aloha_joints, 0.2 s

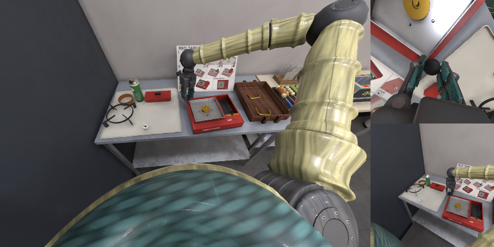R joints 121 45 50 110 -75 -66 -140, 710 -221 134, 2 1 -100, -26 97 0, 37. Torso joints 614. Head -17 53. Camera 121 -23 655, 58 -18 -80, -30 -95 0
[2.109, 0.778, 0.871, 1.920, -1.314, -1.155, -2.444, 0.33, 0.614, -0.303, 0.920]

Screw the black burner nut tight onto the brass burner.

[2.168, 0.897, 0.850, 2.011, -1.334, -1.208, -2.646, 0.28, 0.614, -0.303, 0.919]
